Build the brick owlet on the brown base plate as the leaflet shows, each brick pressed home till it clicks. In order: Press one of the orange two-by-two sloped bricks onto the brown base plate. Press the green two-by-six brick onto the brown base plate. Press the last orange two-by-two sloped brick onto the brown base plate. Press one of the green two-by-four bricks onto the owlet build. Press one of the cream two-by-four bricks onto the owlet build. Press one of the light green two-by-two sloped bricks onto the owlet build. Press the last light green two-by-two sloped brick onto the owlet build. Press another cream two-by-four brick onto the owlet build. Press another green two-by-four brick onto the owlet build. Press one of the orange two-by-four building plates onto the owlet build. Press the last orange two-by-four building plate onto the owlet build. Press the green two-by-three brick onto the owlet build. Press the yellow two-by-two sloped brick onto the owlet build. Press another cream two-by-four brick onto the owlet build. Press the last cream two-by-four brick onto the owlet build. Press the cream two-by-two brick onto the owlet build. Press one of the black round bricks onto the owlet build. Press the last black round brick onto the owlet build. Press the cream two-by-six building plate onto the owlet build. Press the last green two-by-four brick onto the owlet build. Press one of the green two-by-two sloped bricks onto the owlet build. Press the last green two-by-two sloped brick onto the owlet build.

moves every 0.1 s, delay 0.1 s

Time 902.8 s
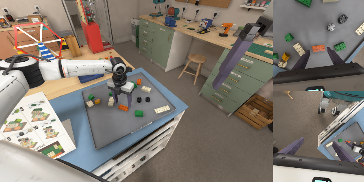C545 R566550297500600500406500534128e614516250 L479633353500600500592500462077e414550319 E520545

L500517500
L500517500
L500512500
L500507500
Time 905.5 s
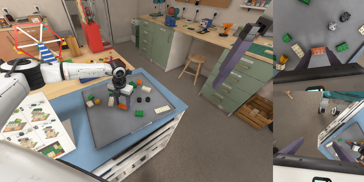C545 R566550297500600500406500534128e614516250 L478636353500600500592500460063e413552318 E520545

L452489502499505500500
L446495502499505500500
L446497501500506501500
L446497501500506501500
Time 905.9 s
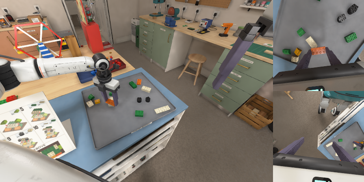C545 R567550297500600500406500534128e614516250 L459629354501600500589500454063e398547311 E520545

L445497502500506500500
L445497502499506500500
L446497502500505501500
L446498502500505501500
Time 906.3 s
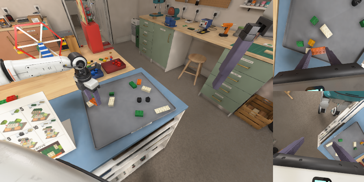C545 R567550297500600500406500534128e614516250 L435628355501600500584500446063e385545300 E520545

L445498502500506500500
L445497501500506500500
L446497500500505501500
L447497495500505501500
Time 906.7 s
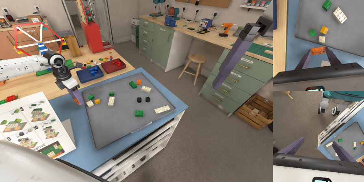C545 R566550297500600500406500534128e614516250 L411627356501600500579500439063e377543290 E520545

L448497488500506501500
L449497480500506501500
L452497475500506500500
L453497473500506500500
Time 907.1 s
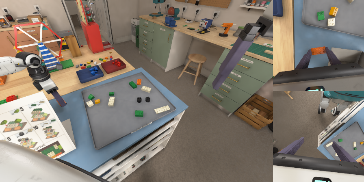C545 R566550297500600500406500534128e614516250 L387625350500600500574500432063e370540279 E520545

L453497473499506500500e489494470
L453497473499505500500e491496471
L453497473500505500500e493497473
L453497473500506500500
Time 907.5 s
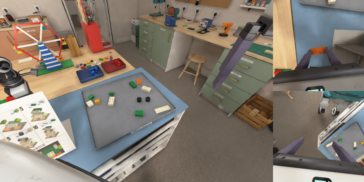C545 R567549297500600500406500534128e614515250 L366624338500600500567500426063e366537266 E520545

L453497472500506501500
L453497473500506501500
L453497473499506501500
L455498474499505500500
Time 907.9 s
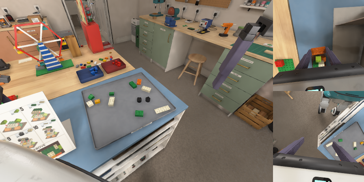C545 R566549297500600500406500534128e614516250 L346622326500600501560500420063e364535256 E520545

L460500477500504500500e499504492
L469503483500504501500e499506497
L479506488500503501500e500502499
L490506494
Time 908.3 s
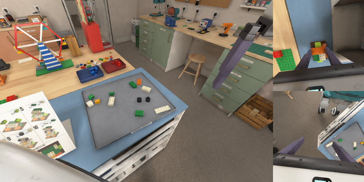C545 R567549297500600500406500534128e614516250 L328622317500600500555500416063e364536253 E520545

L497503498
L500501500
hold
hold
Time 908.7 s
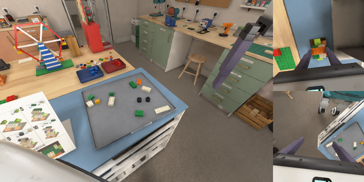C545 R566549297500600500406500534128e614516250 L326624315500600500554500416063e364536253 E520545

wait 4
L500503500
L500505500500501500500
L500505501
L500504501
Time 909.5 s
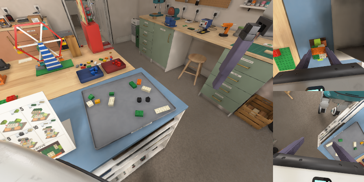C545 R566549297500600500406500534128e614516250 L326625315500600500553500415063e364536254 E520545

L500504500
L500505500
L500508500
L500510500
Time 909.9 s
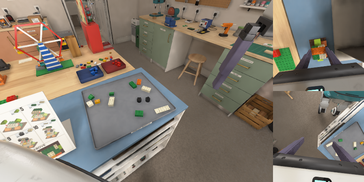C545 R566550297500600500406500534128e614516250 L325626315500600500553501415063e363536254 E520545

L500512500
L500514500
L500512500
hold
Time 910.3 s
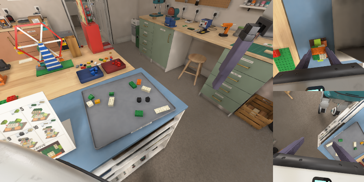C545 R566550298500600500406500534128e614516250 L325627316499600501553501415063e363537255 E520545

hold
L500506500
L500501500500500500514
L500500500500500500511
hold
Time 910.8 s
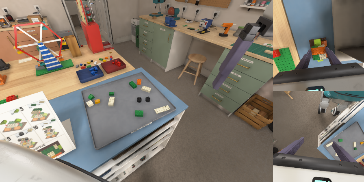C545 R567549297500600500406500534128e614516250 L326627315500600501553501415063e364536254 E520545

hold
hold
hold
L500499500
L500494500
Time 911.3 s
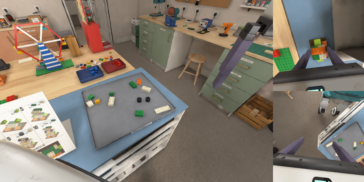C545 R566549297500600500406500534128e614515250 L326627315500600501553501415074e364536254 E520545

L501488501
L507483508
L515481517
L524489528
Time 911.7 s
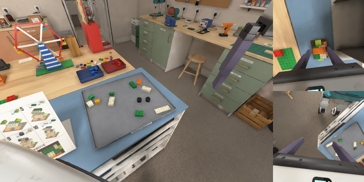C545 R566549297500600500406500534128e614516250 L328621318499600501553501415074e364535253 E520545

L531500536499500499503
L534506540
L533506540500500500500
L533507539
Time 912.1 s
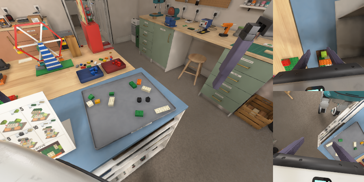C545 R566549297500600500406500534128e614516250 L339620331500600500553500415074e365536263 E520545

L533508539
L533509540
L533510539
L533510539
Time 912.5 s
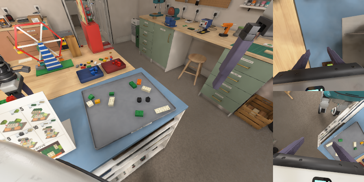C545 R566549297500600500406500534128e614516250 L354624349500600500553500415077e370540277 E520545

L532510538e520505536
L530510535e523505535
L527508533
L520511523
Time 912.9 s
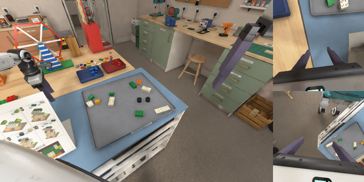C545 R566550297500600500406500534128e614516250 L370629367500600499553499415077e379543293 E520545

L513510516
L506507508
L502503503
hold
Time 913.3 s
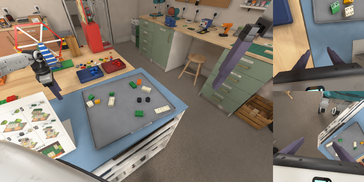C545 R566550297500600500406500534128e614516250 L375633373500600500553500415077e386546301 E520545

hold
B500500499
B500500493
B501500482
B502500470
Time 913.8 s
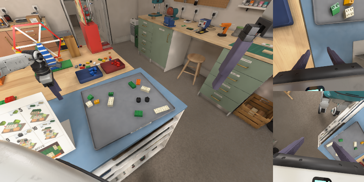C545 R567550297500600500406500534128e614516250 L375633373500600500553500415077e386546301 E520545

R502500500 L502500501 B502500458
B502500448
R501500499 L501500500 B503500439
L501500500 B504500433
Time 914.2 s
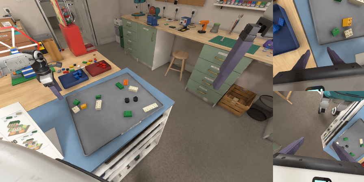C545 R567550297500600500406500534128e614516253 L375633373500600500553500415077e384546298 E520545

L501500501 B504500428
B504499426
R500500499 B504499425
B503500427
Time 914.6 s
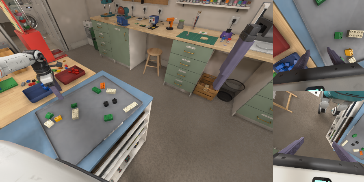C545 R567550297500600500406500534128e613516253 L375633373500600500553500415077e384547298 E520545

B503500432
B503500438
B503500446
B502500455
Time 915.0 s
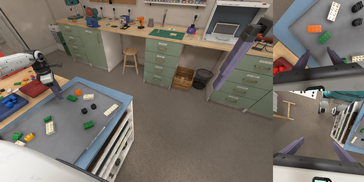C545 R567550297500600500406500534128e614516252 L375633373500600500553500415077e384547299 E520545

L499500499 B502500466
R499499500 L498500499 B501500479
R499500501 B501500491
R498500501 L498501499
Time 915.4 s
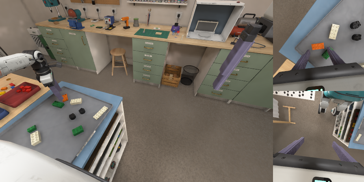C545 R567550297500600500406500534128e614516250 L375633373500600500553500415077e386546301 E520545

hold
R500500500 L500500500
hold
hold
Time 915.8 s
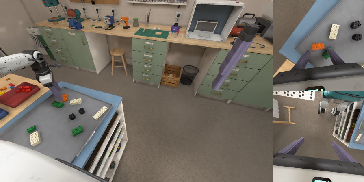C545 R566550297500600500406500534128e614516250 L375633373500600500553500415077e386546301 E520545

hold
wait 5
L504506503
L507512505500501500500
L505515504
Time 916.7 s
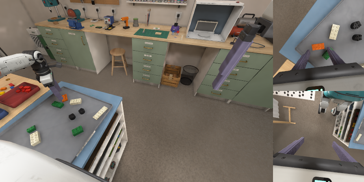C545 R567550297500600500406500534128e614516250 L375634373500600500553500415077e386547302 E520545

L501516501
L500514500
L499510500
L500506500
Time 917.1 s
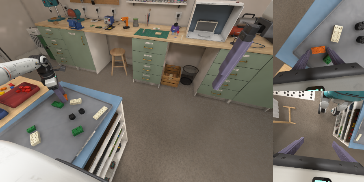C545 R567550297500600500406500534128e614516250 L376640374500600500552500415077e389550304 E520545

L500503500
hold
hold
L500500500500500500460
L500500500500500500460
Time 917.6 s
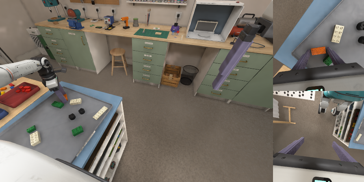C545 R567550297500600500406500534128e614516250 L377642374500600500552500415077e390551304 E520545

L500500500500500500460
hold
hold
hold
L500500500500500500460
L500500500500500500490
L500500500500500500490
L500500500500500500490
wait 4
L500495500
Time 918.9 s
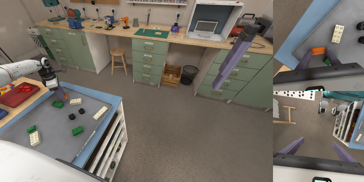C545 R567550297500600500406500534128e614516250 L377642374500600500552500415063e390551304 E520545

L500488500
L499480500
L500476500
L500479500
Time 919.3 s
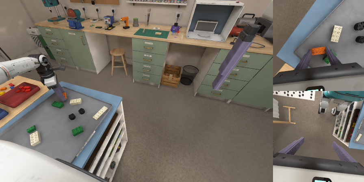C545 R567550297500600500406500534128e614516250 L376637374500600500552500415063e388549303 E520545

L500487500
L500494500
hold
hold
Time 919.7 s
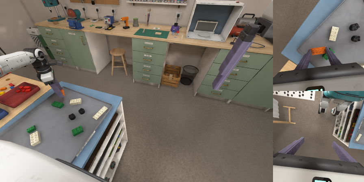C545 R567550297500600500406500534128e614516250 L376631374500600500552500415063e387546302 E520545

hold
B503500500
B512500500
B518500500
B516500500
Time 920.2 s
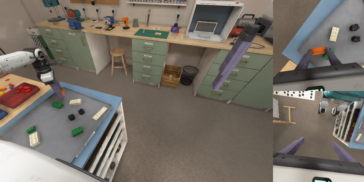C545 R567550298500600500406500534128e615516251 L377630375500600500552500415063e387546303 E520545

B507500503
B500500513
B498500528
L498500499 B499500542
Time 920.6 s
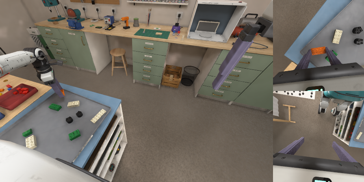C545 R566550297500600500406500534128e614516250 L376631374500600500552500415063e386546301 E520545

R499501502 B500500554
R499500501 L499501499 B500500563
B500500568
B500500570
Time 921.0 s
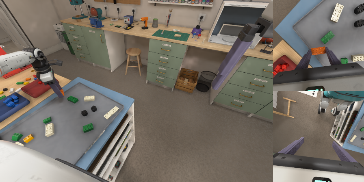C545 R566550298500600500406500534128e614516250 L376631374500600500552500415063e386546301 E520545

B500500568
R500500500 B500500562
B500500553
B500500541
